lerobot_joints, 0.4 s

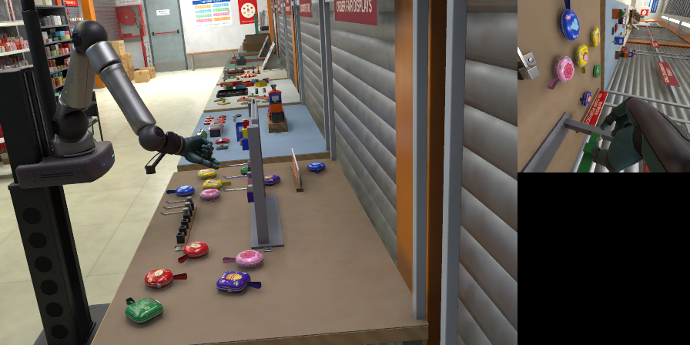R joints 42 38 5 109 -100 -61 -29, 542 -134 161, 82 1 -57, 0 100 2, 18, tips 15 24 124, 15 70 126, 7 44 74, -10 40 66, -21 39 59. Torso joints 674. Base. Camera 702 -1714 617, -1 95 -30, 100 -1 -9
{"j1.pos": 41.9, "j2.pos": 38.3, "j3.pos": 4.7, "j4.pos": 108.9, "j5.pos": -100.0, "j6.pos": -61.0, "j7.pos": -29.1, "grip.pos": 18, "thumb_x.pos": 15.1, "thumb_y.pos": 24.2, "thumb_z.pos": 124.5, "index_x.pos": 15.2, "index_y.pos": 69.6, "index_z.pos": 125.8, "middle_x.pos": 6.6, "middle_y.pos": 43.8, "middle_z.pos": 74.0, "ring_x.pos": -9.7, "ring_y.pos": 40.0, "ring_z.pos": 66.1, "little_x.pos": -21.2, "little_y.pos": 39.2, "little_z.pos": 59.5, "t1.pos": 673.5, "forward.pos": 0.0, "left.pos": 0.0, "turn_left.pos": 0.0}

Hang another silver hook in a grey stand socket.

{"j1.pos": 53.5, "j2.pos": 45.0, "j3.pos": 0.1, "j4.pos": 112.3, "j5.pos": -105.8, "j6.pos": -68.2, "j7.pos": -43.8, "grip.pos": 18, "thumb_x.pos": 15.3, "thumb_y.pos": 24.1, "thumb_z.pos": 124.5, "index_x.pos": 15.1, "index_y.pos": 69.8, "index_z.pos": 125.8, "middle_x.pos": 6.6, "middle_y.pos": 43.5, "middle_z.pos": 73.7, "ring_x.pos": -9.8, "ring_y.pos": 40.0, "ring_z.pos": 65.8, "little_x.pos": -20.6, "little_y.pos": 38.7, "little_z.pos": 59.8, "t1.pos": 673.4, "forward.pos": 0.2, "left.pos": 0.1, "turn_left.pos": 0.0}
